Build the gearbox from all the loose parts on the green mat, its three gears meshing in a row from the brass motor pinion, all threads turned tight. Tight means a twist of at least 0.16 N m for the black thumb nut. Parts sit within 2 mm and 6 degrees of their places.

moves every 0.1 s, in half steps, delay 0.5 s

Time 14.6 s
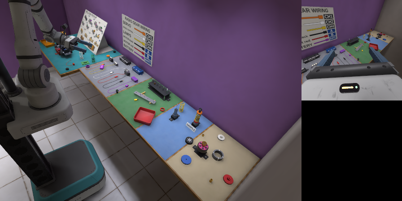C543 R412641518596527493497485401110e362546474

hold
B501500497
B505500488
B510500474
B514500457
R504502499 B518500441
B522499425
R504500499 B526498413
R504500499 B529498401
B531497390
R503500497500502500500 B531497384
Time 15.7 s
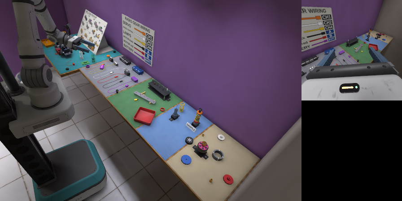C543 R420641517596527489493485401110e370546476

B529498381
B529495381
B532491391
B526496403
B525493415
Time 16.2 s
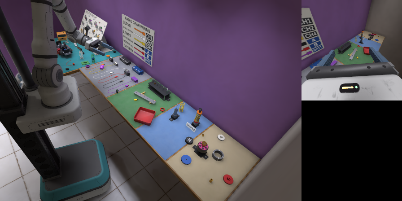C543 R452641507591527468471485405110e395546478

B524488442
R508502490 B517491457
B511491469
R495498509500498500500 B508488489
R502498494
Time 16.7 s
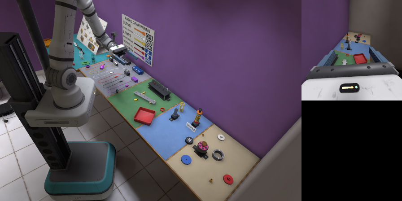C543 R485641482575526439441484421110e422546472

hold
hold
hold
R512504483502504501460 B500500500
R520508467504506501460
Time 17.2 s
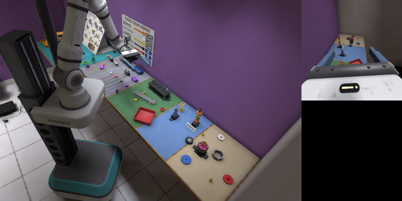C543 R499641468567527431433485428110e431545469

R534514444506510502460
R543518430505512504460
R553520419507516504460
R558524408509516505460
R563524401509516503460
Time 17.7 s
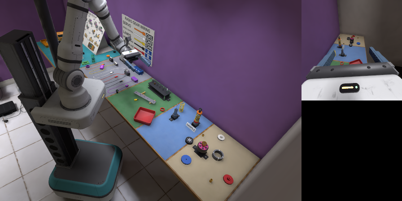C543 R499641467566528431432485429103e433545468

R563526401509514503463
R562524403509512503500
R563526401509510503500
R563524401509508503500
R565524401509508503500
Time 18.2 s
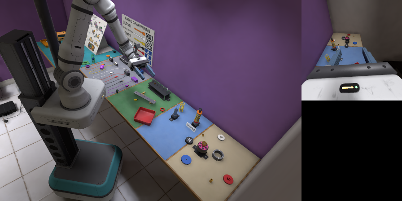C543 R511646448557534425424487436058e443546461

R566524404510506501500
R566524404510504501500
R566526404509502503500
R564524403509502503500
R566526404509500503500
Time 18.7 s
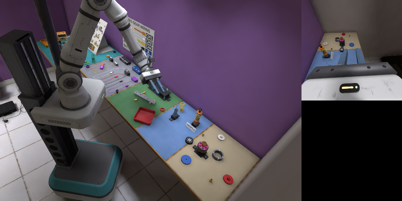C543 R527653423548542423418489443025e455549450

R566524404510500501500
R568524405508498501500
R568524405508498501500
R568524405509496503500
R568526405509496503500
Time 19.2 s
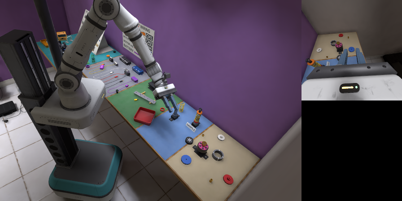C543 R544659399544550425416492446025e466554437

R565530406509494503500
R564538410510492501500
R562552415510490501500
R558566422509490503500
R548584438509490503500
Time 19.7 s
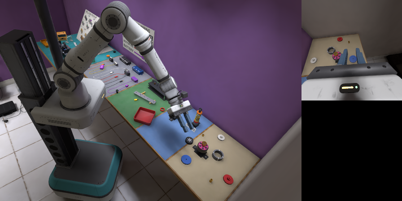C543 R560665374544557430417495444025e475563423

R536594455509490503500
R522592478508490503500
R511580491504492501500
R504562501503494499500
R501544503503496499500
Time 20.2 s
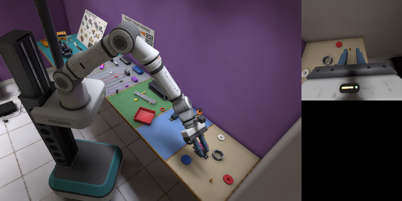C543 R575678353546563438421498439025e486578409

R501522503
R500508500500498500500
hold
hold
hold
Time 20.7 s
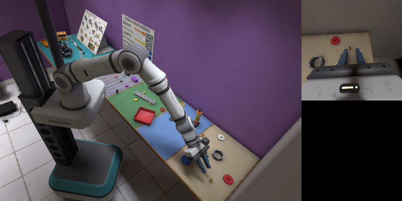C543 R579698348549567444425500434025e492591403

hold
R513506492
R525516483500500500495
R536528474
R537536472
R529536476
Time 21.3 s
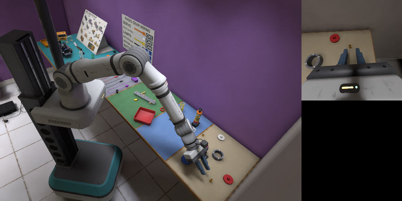C543 R579700348550567445426500433025e492591403

R518532485
R509520492
R503510497
R501504498
hold
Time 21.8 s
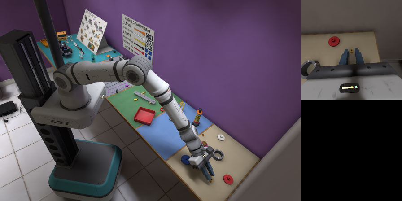C543 R587707343550567445426500433020e496602400

hold
R500500500500500500487
hold
hold
hold
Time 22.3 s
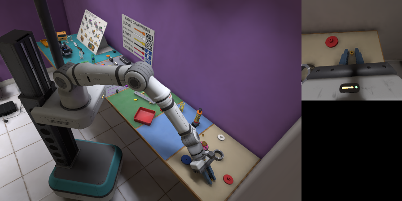C543 R588710341550567445426500433020e497606399

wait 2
R499480502
R499458502500498500500
R499432502498496499500
R500418500498492499500
R502400501499490497500
R501388503499488496500
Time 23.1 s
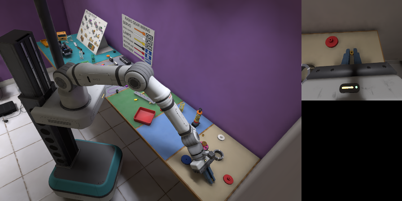C543 R588710341550567445426500433011e497605399

R497384516497484497500
R491390533498480499500
R483408562499474504500
R476428585501468509500
R467454605503464511500
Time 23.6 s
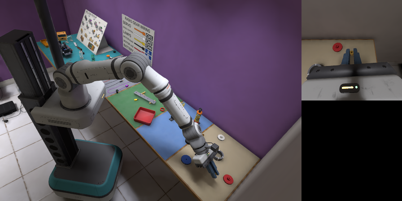C543 R588691342554566447430500429011e490590400

R464474614503464511500
R461492618502464513500
R462500620504464514500
R460504619504462512500
R459504621505462510500
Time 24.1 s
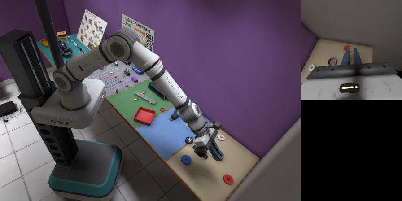C543 R585667355563567459447498415011e478570408

R459506621503462509500
R459506621502462507500
R459506621503460505500
R458504619503460503500
R459504621503460503500
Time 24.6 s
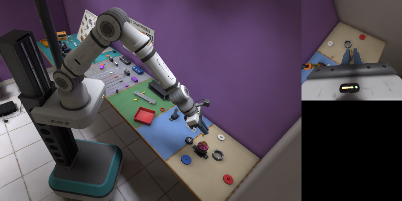C543 R575665385565573481476496403011e470559417

R459504621504460501500
R460502619504460501500
R458500619503460499500
R460500619503460497500
R459502621504460495500
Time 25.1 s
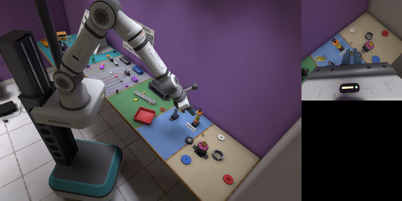C543 R565665415564577504509497400011e463553425

R460500619504458495500
R458498619504458495500
R456500618504458493500
R458502619505458491500
R458510619507458492500
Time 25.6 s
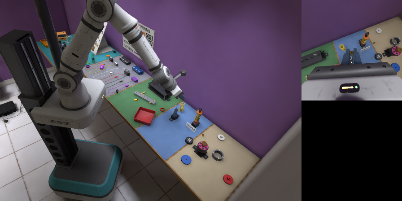C543 R555666445559576527542499409011e459550433

R459520615506458494500
R461538605506462494500
R465554592506466496500
R475566563506474500500
R486568535503482503500
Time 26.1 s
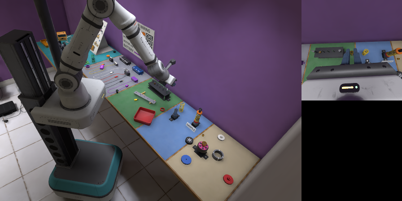C543 R545666475550571549571498430011e459550441

R494558511503492505500
R497542503501496504500
R498522499
hold
hold
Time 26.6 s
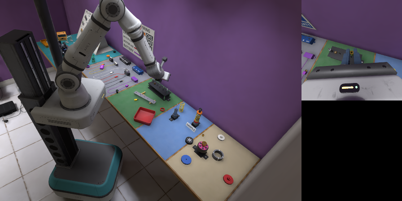C543 R536677497536567565588498453011e470559449

hold
hold
R500502500
R503506499
R504510499
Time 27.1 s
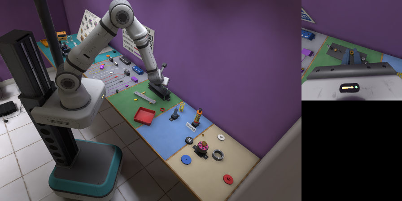C543 R536685498533568566590500456011e475563450

R506510500
R506510502
R504508501
R502510501
R500510500
R500512500
R500510500
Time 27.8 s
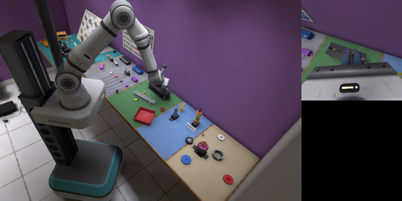C543 R537687498533568566590500456011e476565450

R500510500
R500510500
R500512500
R500512500
R500510500
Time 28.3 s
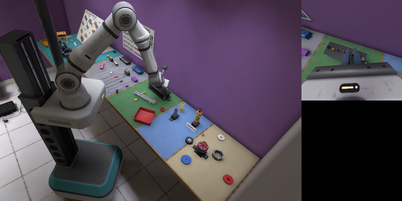C543 R537690498533568566590500456011e478567450

R500510500
R500510500
R498512499
R498512499
R500512500
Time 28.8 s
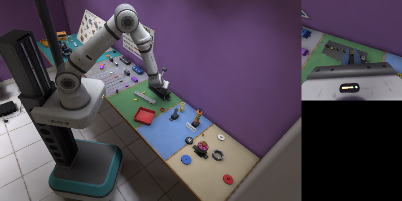C543 R537693498533568566590500456011e480569451

R500510500
R500510500
R500510500
R500512500
R498510499
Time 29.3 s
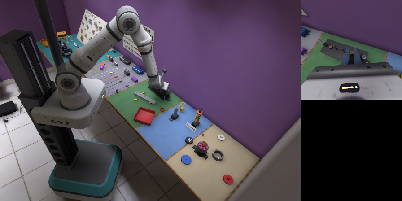C543 R537695498533567566590500456011e482571451

R498508499
R500504500
hold
R500502500500500500500
hold
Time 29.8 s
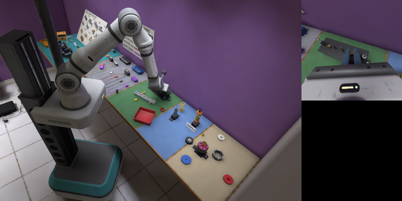C543 R537698498533568566590500456011e484573451

hold
R500502500500500500510
R500502500500500500507
hold
hold
R500496500
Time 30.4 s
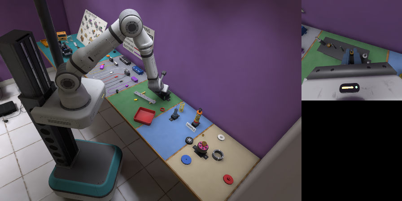C543 R537699498533567567590500456011e484573451

R500480500
R500460500
R498436499
R500418500500502500508
R503400497498504499500
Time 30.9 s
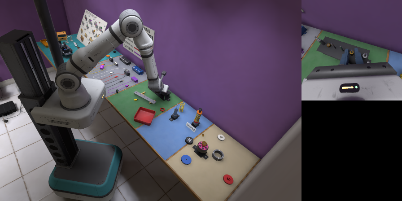C543 R537699498533567567590500456018e484573451

R506392487497508501500
R520404458497516501500
R537426426499524502500
R552454401499530502500
R555474392498532499500
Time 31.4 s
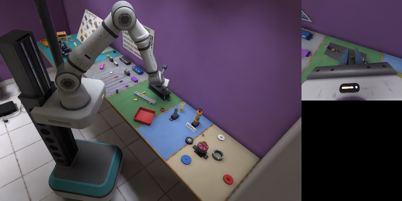C543 R537682498534567566589500454024e473562449

R556488390498532499500
R557494388497532501500
R557498386497532501500
R555500388497532501500
R555500388499530502500
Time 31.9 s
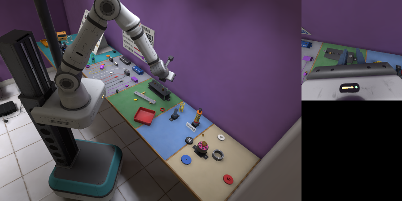C543 R547666479546568557578500437026e463553440

R555500388499530502500
R555502386498530499500
R553504387498530499500
R552512389497528501500
R551524391499528502500
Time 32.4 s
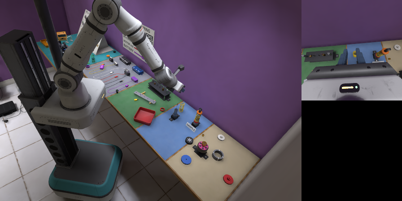C543 R560665451558570542559500419026e465554431

R548546400499526502500
R542566413499524502500
R530588434497518501500
R521598456497514501500
R510596478
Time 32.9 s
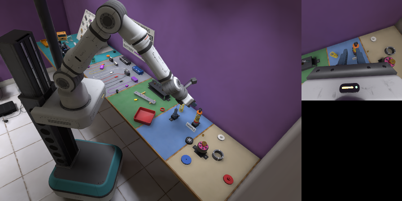C543 R574668423566571526537500407026e471560421

R503582491500506500500
R501560498
R500542500
R499520502
R498508499
